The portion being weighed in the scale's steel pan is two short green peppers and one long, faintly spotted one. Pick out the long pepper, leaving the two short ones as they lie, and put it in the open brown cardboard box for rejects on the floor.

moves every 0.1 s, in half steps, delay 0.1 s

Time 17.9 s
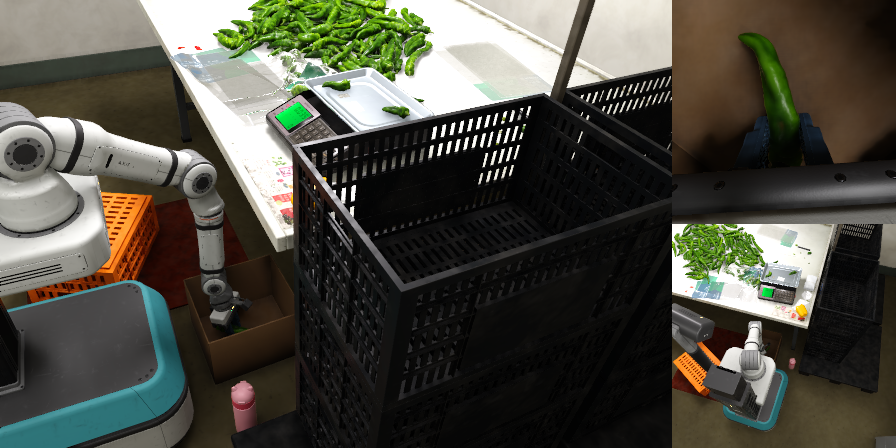C539 R434838530518598502471507405029e420688526

hold
hold
R500498500500500500540
R500498500500500500540
R500500500500500500540
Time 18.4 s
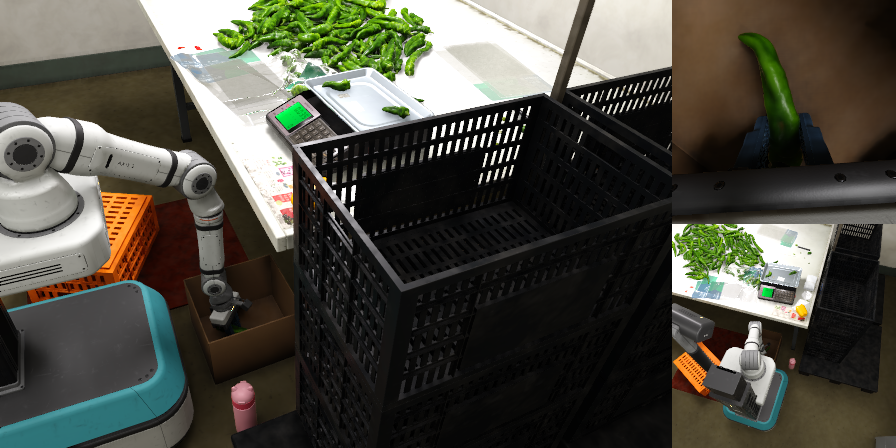C539 R434838530518598502471507405029e419688526

R500500500500500500540
R498500499500500500532
hold
R500500500
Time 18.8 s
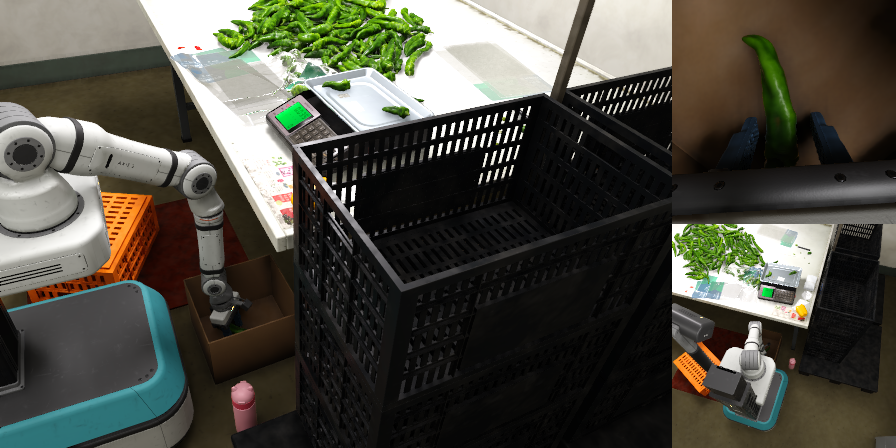C539 R434838530518598502471507405056e419688526

hold
hold
R504496501500502496500
R508492501499504491500
